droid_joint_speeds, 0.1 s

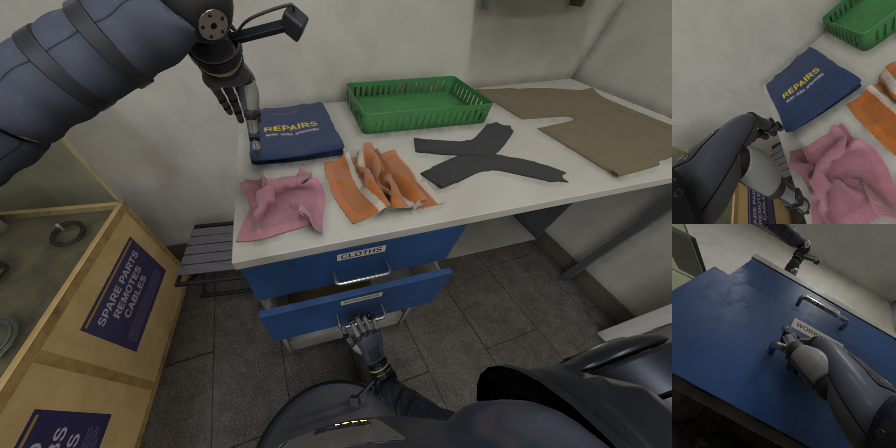R joints -7 4 -22 38 8 87 -4, 374 -125 41, 96 23 -18, 17 5 98, 0, tips 54 100 77, 23 64 93, 5 54 80, -12 55 77, -31 62 85. L joints 102 19 -74 89 66 -96 66, 583 23 565, 0 0 -100, -100 0 0, 96, tips 15 12 123, 21 -106 124, 4 -106 125, -13 -107 122, -28 -104 102. Torso joints 500. Base. Head -14 49. Camera 125 -19 791, 64 -16 -75, -25 -97 0

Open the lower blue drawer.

[-0.01, 0.00, 0.00, 0.02, 0.00, 0.00, 0.00, 1.00, 0.000, 0.000, 0.000, 0.001, 0.011, 0.004, 0.000, 0.000, 0.000, 0.000, 0.000, 0.000, 0.000, 0.000, 0.000, 0.00, 0.00, 0.00, 0.01, 0.00, -0.01, 0.01, 0.00, 0.000, 0.000, 0.000, 0.000, 0.000, 0.000, 0.000, 0.000, 0.000, 0.000, 0.000, 0.000, 0.000, 0.000, 0.000, -0.001, -0.005, 0.000, 0.00, 0.00, 0.00]
